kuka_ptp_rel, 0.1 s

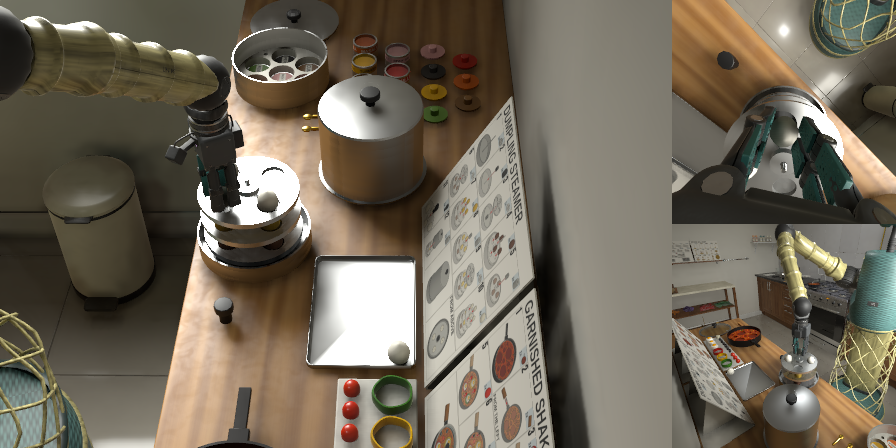R joints 130 33 31 112 -65 -50 -138, 688 -211 163, 0 1 -100, -17 98 1, 33. Torso joints 742. Camera 621 -1546 1348, 14 70 -70, 97 -24 -5

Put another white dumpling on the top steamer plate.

PTP_REL {A1 -0.11, A2 -0.07, A3 -0.03, A4 -0.02, A5 -0.07, A6 0.12, A7 0.07}
GRIP(33.0)
